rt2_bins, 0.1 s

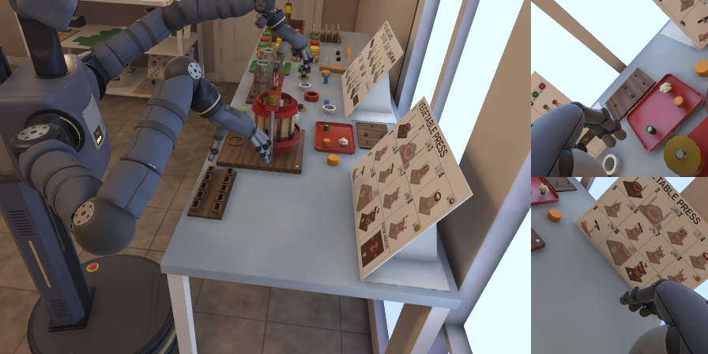R 478 -248 203, 0 0 -100, 100 0 0, 96, tips 15 -12 123, 21 106 124, 4 106 125, -13 107 122, -28 104 102. L 704 233 220, 4 9 -99, -92 40 0, 60, tips 15 -9 124, 24 -84 125, 6 -84 125, -10 -41 65, -21 -40 59. Base. Camera 406 -992 689, 15 80 -59, 99 -15 4

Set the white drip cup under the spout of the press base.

0 128 128 128 128 128 128 0 128 128 128 128 128 128 128 128 128 128 128 128 128 128 128 132 136 112 125 131 125 95 128 128 128 128 128 128 128 128 128 128 128 128 128 128 128 128 128 128
